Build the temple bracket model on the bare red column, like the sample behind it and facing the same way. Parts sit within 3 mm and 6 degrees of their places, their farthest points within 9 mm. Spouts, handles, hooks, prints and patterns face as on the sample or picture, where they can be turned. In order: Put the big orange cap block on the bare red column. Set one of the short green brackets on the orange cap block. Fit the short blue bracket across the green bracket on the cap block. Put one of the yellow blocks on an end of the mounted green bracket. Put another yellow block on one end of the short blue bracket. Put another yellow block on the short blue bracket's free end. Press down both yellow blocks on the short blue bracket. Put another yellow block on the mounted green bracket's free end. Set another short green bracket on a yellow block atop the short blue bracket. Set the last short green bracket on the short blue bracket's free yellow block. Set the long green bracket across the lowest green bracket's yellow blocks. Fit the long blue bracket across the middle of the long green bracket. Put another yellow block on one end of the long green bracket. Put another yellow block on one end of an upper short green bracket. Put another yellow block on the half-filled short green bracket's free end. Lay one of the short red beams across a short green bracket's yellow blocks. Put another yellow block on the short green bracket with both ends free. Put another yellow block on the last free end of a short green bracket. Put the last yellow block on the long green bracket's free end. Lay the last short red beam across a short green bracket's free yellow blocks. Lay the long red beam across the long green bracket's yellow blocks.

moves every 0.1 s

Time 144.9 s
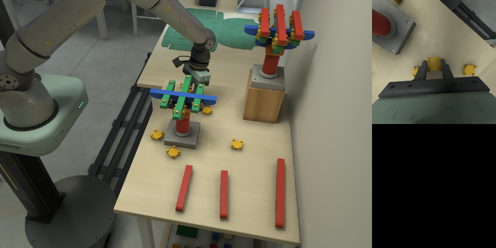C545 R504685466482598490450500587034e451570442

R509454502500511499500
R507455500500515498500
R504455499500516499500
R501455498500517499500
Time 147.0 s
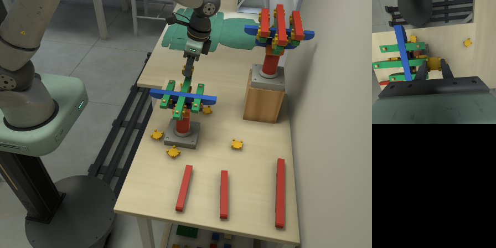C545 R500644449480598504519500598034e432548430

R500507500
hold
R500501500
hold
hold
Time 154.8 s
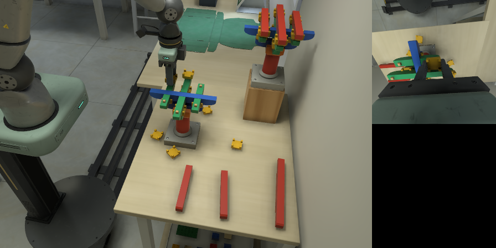C545 R487647441500600500519500598034e413537428

R500501500
hold
hold
R500500500500500500511
hold
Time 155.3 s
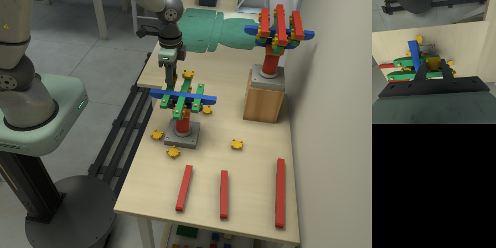C545 R487647441500600500519500598034e413537428

hold
hold
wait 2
R500487500
R500474498
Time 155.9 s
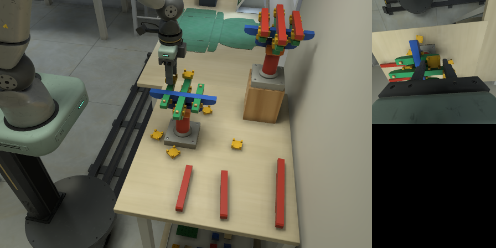C545 R487644441500600500519500598045e412537428

R501469489501497500500
R503471477502493500500
R502480465504489500500
R500492457505485499500
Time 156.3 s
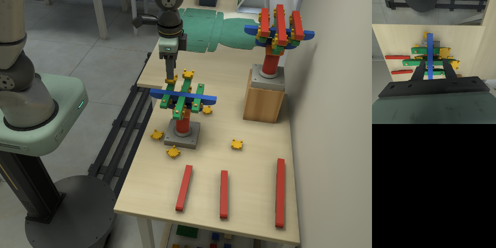C545 R488632432500600504509496600045e406535424

R497505454505484498500
R493514455505483496500
R489519458505483495500
R486522461504484493500
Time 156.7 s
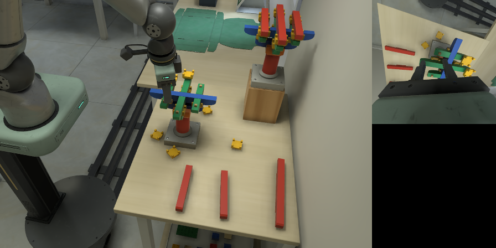C545 R484639410505599513480488597045e405534418

R484525466503484492500
R483529471502484491500
R487535480502485490500
R493539489501486489500
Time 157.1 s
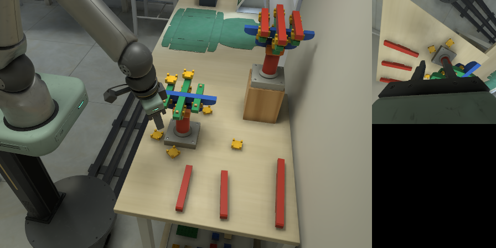C545 R478653399515597520456489589045e406535411

R501541497500486488500
R507541503500487488500
R511543507499489490500
R513544509499492492500
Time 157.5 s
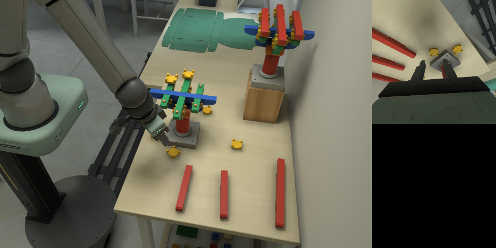C545 R482672400527594523440498580045e415541401

R512539509500496495500
R510532508
R507522507
R505513504
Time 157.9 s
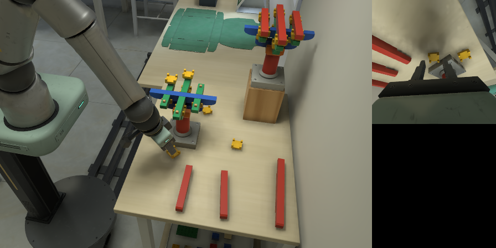C545 R485684403529593524438499578045e425550390

R502505501
hold
R500500500
hold
R501501501
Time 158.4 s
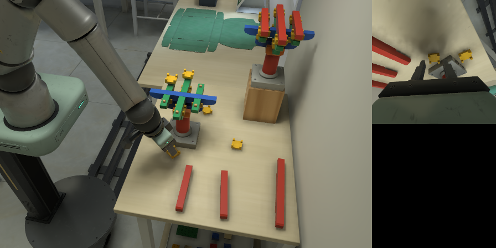C545 R486686404529593524438500579045e426551389

R503508502
R505516504
R505518504
R505515504
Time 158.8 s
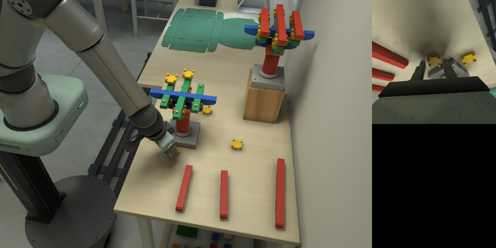C545 R488691405529593524438499578045e430556385

R504510503
R502507502
hold
hold
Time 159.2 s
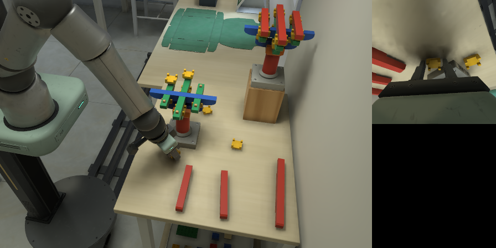C545 R489695406529593524438499578045e433559383

hold
R500500500500500500460
R500500500500500500460
R500500500500500500460
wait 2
R500500500500500500460
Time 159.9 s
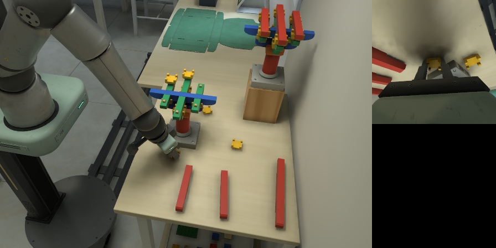C545 R489695406529593524438500578034e433559383

hold
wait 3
R496488497
R492475493
R488464491500497499500e474471522
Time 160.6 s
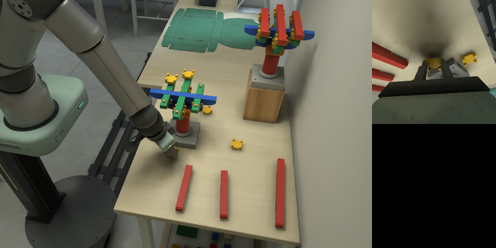C545 R487689404529593523438500579034e429554386

R487458490500494499500e468469524
R486454490500491498500e465471522
R486453489500488498500
R487454490501486498500
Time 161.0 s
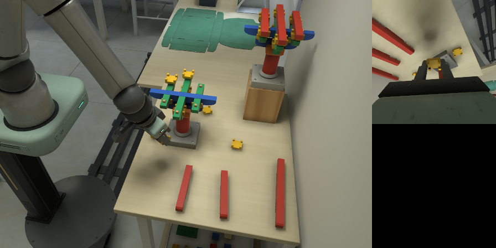C545 R482672401529592527430502571034e413541396

R487454490501485498500
R489453489500485499500
R493453491499485500500
R501457496499486500500
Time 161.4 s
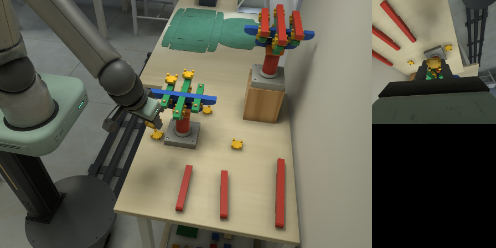C545 R476648395524591533414504551034e400535404

R507463503500488501500
R511469518500487501500
R511475532499486501500
R509487539499487502500
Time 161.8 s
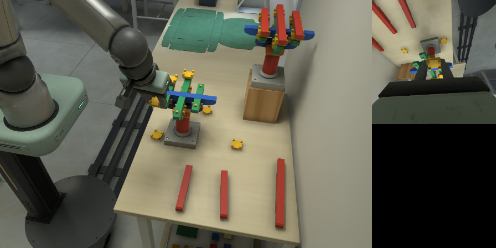C545 R480633403515592536405503532034e398533408

R507499540499488502500
R506511532500491502500
R504519521500495501500
R502518510
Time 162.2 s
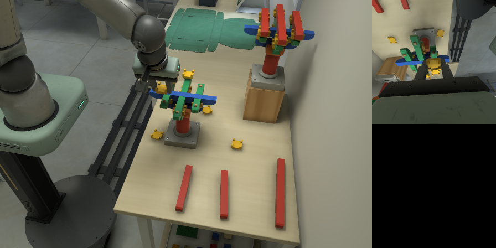C545 R482637417507593537402500519034e402534409

R501512503
R500506501500500500500
hold
hold
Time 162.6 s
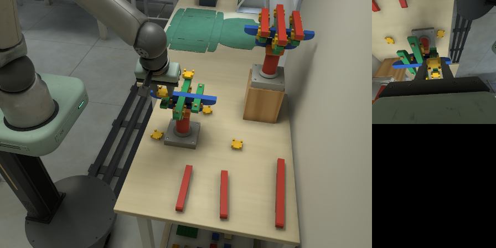C545 R483640418507593537402500519034e404535408

hold
R500508499
R501515499501500501500
R501513500
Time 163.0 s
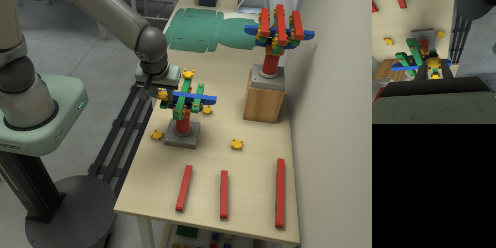C545 R483644417507593537402499519034e406536406

R500507500
R499503500
hold
hold
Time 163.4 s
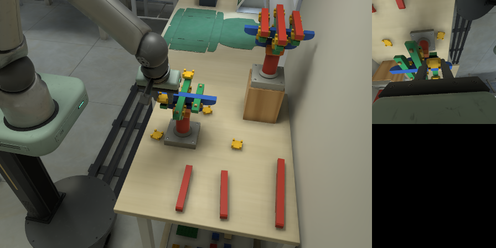C545 R483646417506592538402499519034e407537406

hold
R500500500500500500511
hold
hold
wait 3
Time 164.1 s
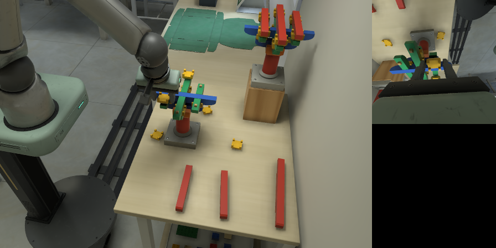C545 R482646417507592538402499519045e407537406

R500488496
R499478490
R500478482499500500500
R505485475498500501500
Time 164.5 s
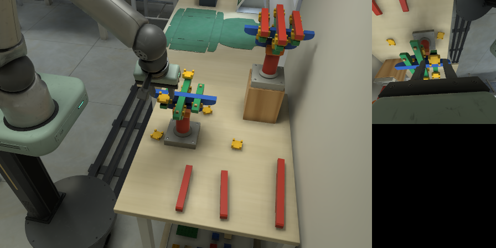C545 R482639413507593537402499519045e404535407

R510499466496500502500
R513513460494500503500
R513526460493500503500
R513535465492500503500
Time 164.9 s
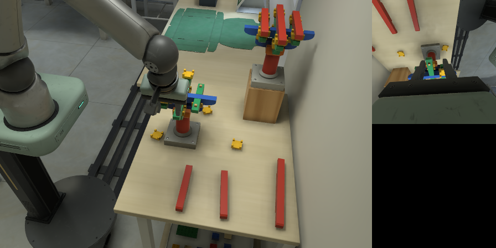C545 R487641399503595531402497519045e412539400

R512540469491500502500
R512542472490500502500
R511543473490500501500
R512544474490500500500
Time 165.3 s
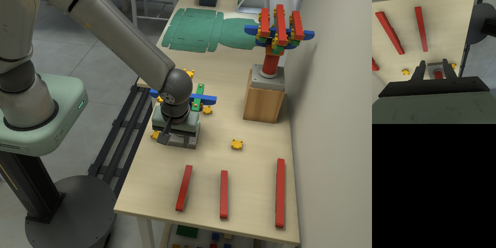C545 R493662383500599516402497519045e425548394

R511543475489500500500
R511542477490500500500
R509537483493500499500
R506531488495501499500
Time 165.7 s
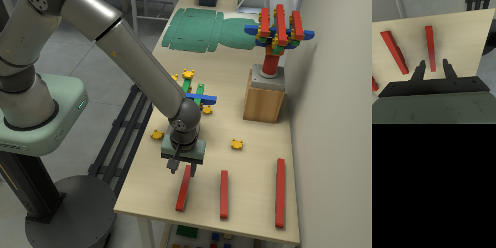C545 R498680373500600503402499520045e436558392

R503521494
R501513498
R500505500
hold
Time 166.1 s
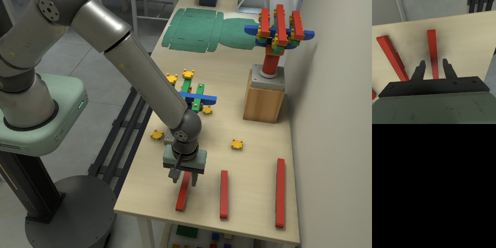C545 R498687372500600500402500520045e440562391

R500500500
hold
R500502500500500500487
R500508500
R500514500
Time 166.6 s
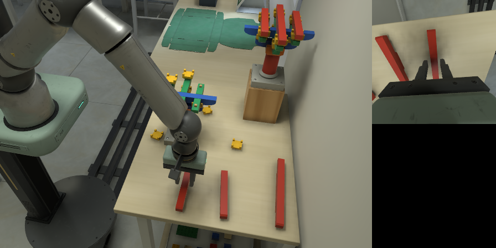C545 R498688372500600500402500520032e441562391

R500514500
R499512500
R500509500
R500506500
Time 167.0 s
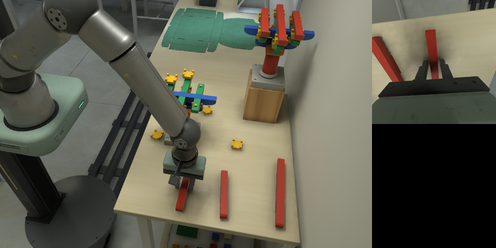C545 R498694372500600500402500520032e443566390

R500503500
hold
hold
R500500500500500500469
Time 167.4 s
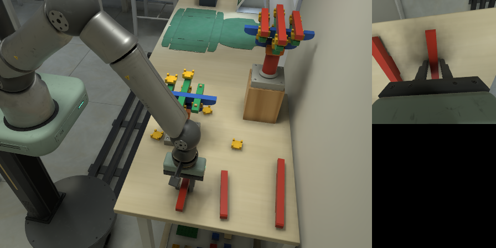C545 R498694372500600500402500520032e443566390

hold
hold
hold
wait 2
R500487501
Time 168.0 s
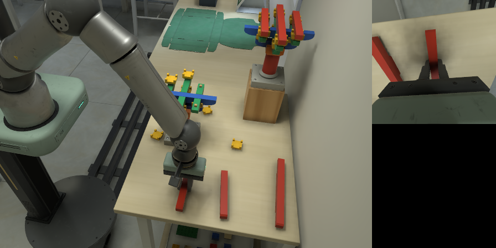C545 R498694372500600500402500520019e443566390

R501472502
R502460504
R503454507
R504451509500499500500
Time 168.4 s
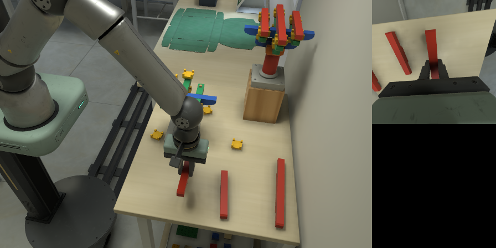C545 R499675374500600500402500520019e436557393

R504451511
R503452513500500500500
R501452516
R499454520500500499500
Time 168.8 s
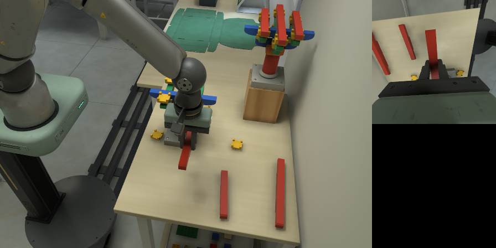C545 R500656380501600500402501520019e427548400

R497456524
R493460528
R491464533
R488469537500499501500
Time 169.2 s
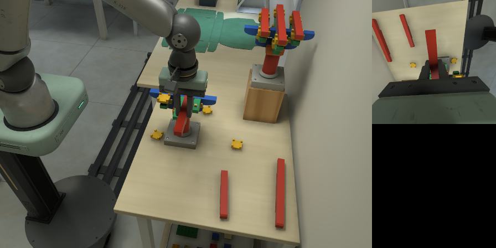C545 R498638392502600500402502520019e416540408

R486475541
R485483544
R484489546
R485496546
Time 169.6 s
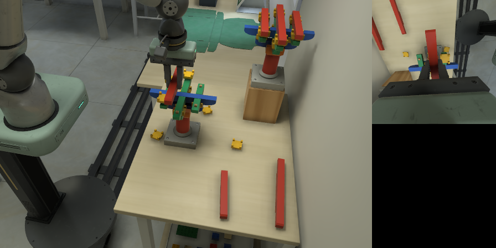C545 R490629414501600499402501519019e407535415

R485502545501500501500
R488508537
R491512528
R495512516
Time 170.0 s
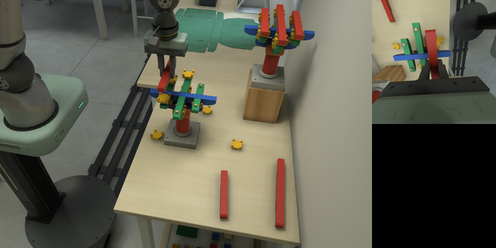C545 R485633429500600500402500519019e404534419

R498510506
R500506500
hold
hold
hold
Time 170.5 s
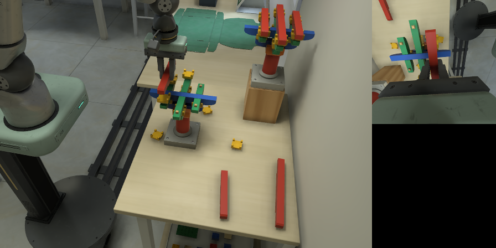C545 R485635430500600500402500519019e405534420

R500508500501501500500
R501517500502501500500
R501516499502501500500
R500511499
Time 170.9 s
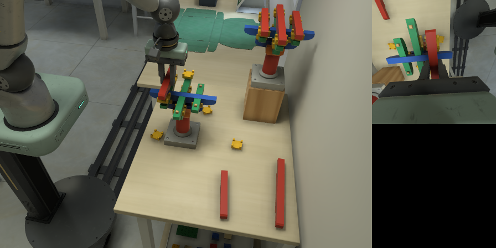C545 R485641429500600503402499520019e408535419

R500508500
R500508500
R500509500500499500500
R501510500
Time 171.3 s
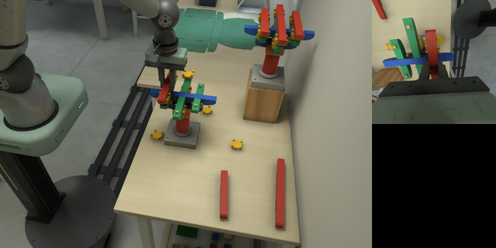C545 R485644429500600503402500520019e410536418

R501509500
R501510500
R501508500
hold
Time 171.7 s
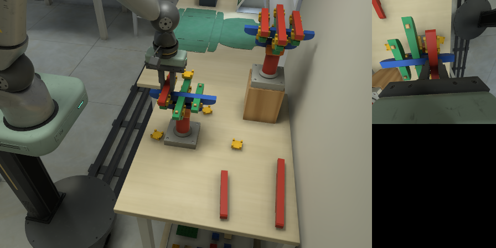C545 R485646429500600502402500519019e411536418

R501503500
R500499500
hold
hold
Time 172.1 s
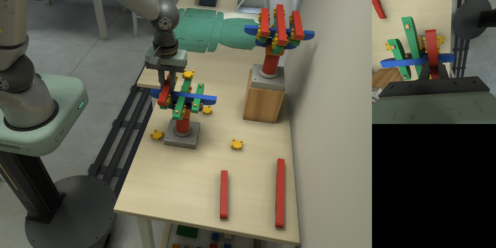C545 R485646429500600503402500519019e410536418

hold
R500500500500500500525
hold
hold
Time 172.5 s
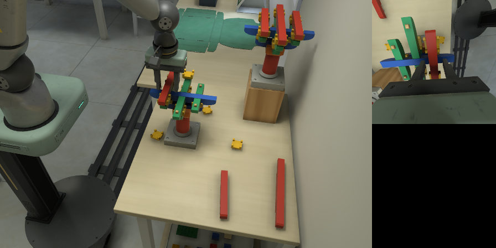C545 R485646429500600503402500519044e410536418

hold
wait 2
R500487500
R501474501
R506470504500499500500
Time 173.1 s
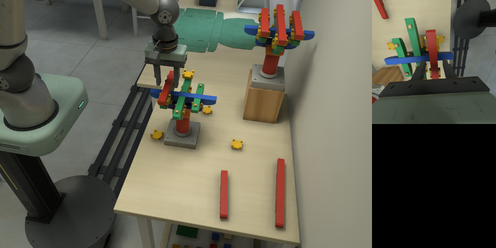C545 R485642429500600503402500519044e408535419

R514474509500498500500
R527485516501496501500
R537497522501493501500
R542508523501492501500e541519505
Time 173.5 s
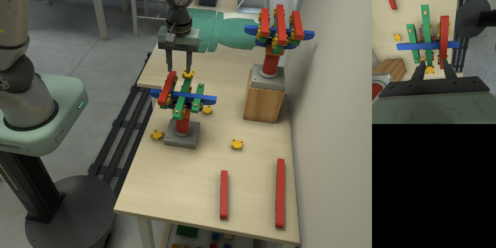C545 R496633436499600503401499513044e415538419

R542515521501493500500
R543521518501493500500
R542525515500492500500
R539529514500492499500
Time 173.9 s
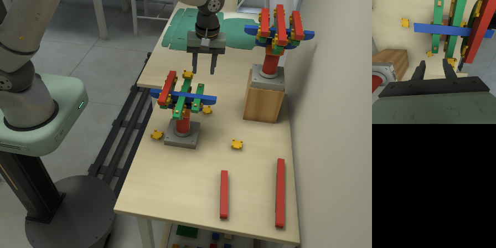C545 R515641445497600504400497501044e435550422

R537532513500492498500
R532537514499492499500
R525541515499493499500
R512544515499493498500
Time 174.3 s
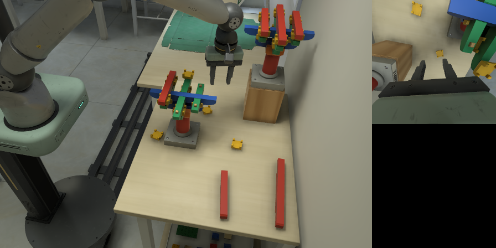C545 R528655450498600503400498490044e450565425

R499545514499492498500
R486544513499492499500
R479541512499494499500
R479533509499496499500
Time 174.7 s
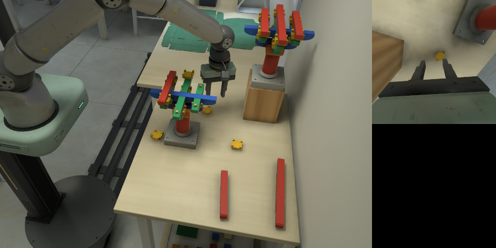C545 R524677457499600501402500478044e453570429

R483527507499498499500
R490520503
R496512501
R499506500
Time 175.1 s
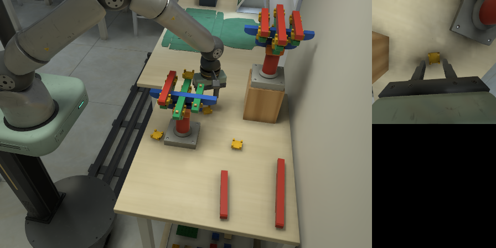C545 R520686459500600500403500476044e454571431

hold
hold
hold
R500508501
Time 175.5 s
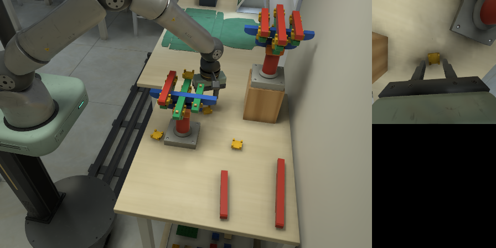C545 R519687459500600500403500477044e454571431

R500517501
R500518500
R500514500
R500510500
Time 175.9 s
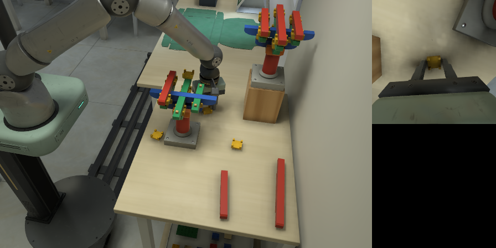C545 R519694459500600500403500477044e457575431

R500508500
hold
hold
hold
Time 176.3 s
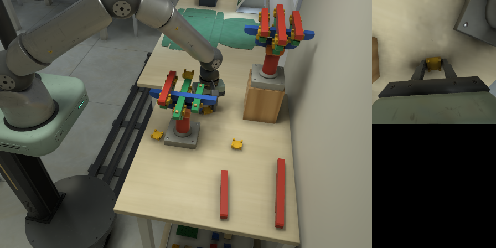C545 R519696459500600500403500477044e458577432

R500500500500500500460
R500500500500500500460
R500500500500500500467
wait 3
R502487500
